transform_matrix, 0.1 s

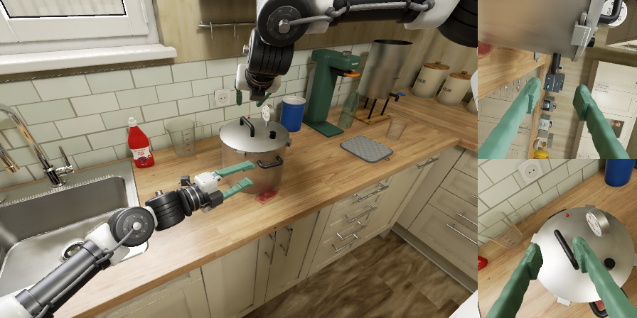R 727 -358 350, 72 -26 -64, -42 -90 -10, 42. L 612 -291 172, 18 -98 -7, 1 -7 100, 46. Camera 182 -40 590, 72 -37 -59, -46 -89 0
right matrix: 0.553 -0.420 0.719 0.727 -0.343 -0.902 -0.263 -0.358 0.759 -0.102 -0.643 0.350; gripper: 0.042
left matrix: 0.984 0.009 0.179 0.612 0.179 -0.073 -0.981 -0.291 0.005 0.997 -0.074 0.172; gripper: 0.046

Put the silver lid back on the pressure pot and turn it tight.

done
